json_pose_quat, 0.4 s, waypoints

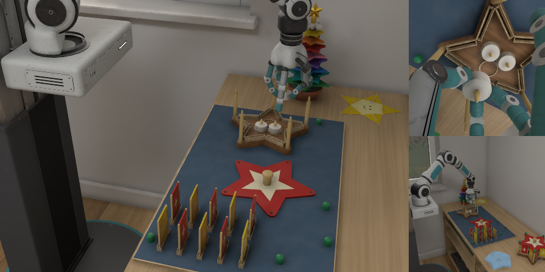R 603 242 909, 0 0 -100, -93 37 0, 30, tips 0 -22 146, 91 -30 145, 13 19 146, -14 19 147, -89 -29 145. Base. Camera 691 -1012 1561, -21 81 -54, 97 25 0
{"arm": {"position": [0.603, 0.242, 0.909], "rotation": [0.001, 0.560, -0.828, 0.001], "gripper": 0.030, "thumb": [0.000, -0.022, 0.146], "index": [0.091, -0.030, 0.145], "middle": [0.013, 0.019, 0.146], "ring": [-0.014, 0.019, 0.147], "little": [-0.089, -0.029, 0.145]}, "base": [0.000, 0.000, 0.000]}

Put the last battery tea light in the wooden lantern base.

{"arm": {"position": [0.565, 0.255, 0.835], "rotation": [0.001, 0.585, -0.811, -0.001], "gripper": 0.015, "thumb": [0.000, -0.015, 0.143], "index": [0.090, -0.029, 0.145], "middle": [0.009, 0.013, 0.143], "ring": [-0.010, 0.013, 0.144], "little": [-0.090, -0.029, 0.145]}}
